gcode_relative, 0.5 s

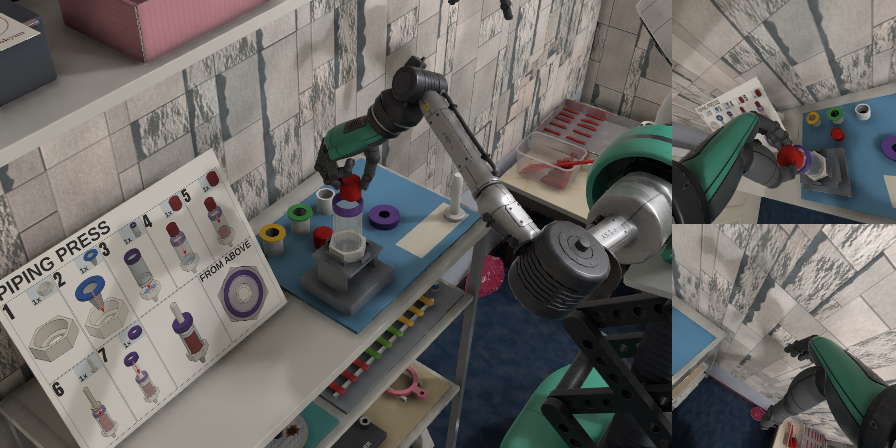R 514 -98 323, 0 0 -100, 100 0 0, 96, tips 15 -12 123, 21 106 124, 4 106 125, -13 107 122, -28 104 102. L 469 402 237, 0 -1 -100, -91 -41 0, 26, tips 14 -23 125, 24 -64 126, 6 -64 125, -10 -40 65, -22 -40 58. Camera -135 1256 1051, 45 -61 -66, -81 -59 -1

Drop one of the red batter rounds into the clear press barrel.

T1 G91 G1 X0.0 Y0.1 Z0.0
T2 G91 G1 X3.6 Y2.6 Z-12.2 A0.0 B0.0 C0.0 S10.4
